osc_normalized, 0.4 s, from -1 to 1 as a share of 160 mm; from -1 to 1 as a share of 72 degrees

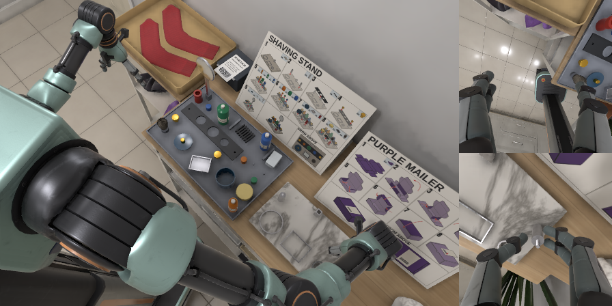R 319 -642 68, 0 0 -100, 40 -92 0, 25, tips 0 -21 146, 12 21 147, -12 20 146. L 491 230 189, 0 0 -100, 0 -100 0, 126, tips 0 75 145, 12 -74 147, -12 -74 147. Base. Camera 62 -400 1032, 36 20 -91, 47 -88 0

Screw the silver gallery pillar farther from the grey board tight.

[-0.008, -0.011, -0.001, 0.001, -0.005, 0.670, 0.60, 0.000, 0.000, 0.000, 0.000, 0.000, 0.000, 0.000, 0.000, 0.000, 0.000, 0.000, 0.000, 0.000, 0.000, 0.000, -1.00, 0.000, 0.000, 0.000, 0.000, 0.000, 0.000, 0.000, 0.000, 0.000, 0.000, 0.000, 0.000]
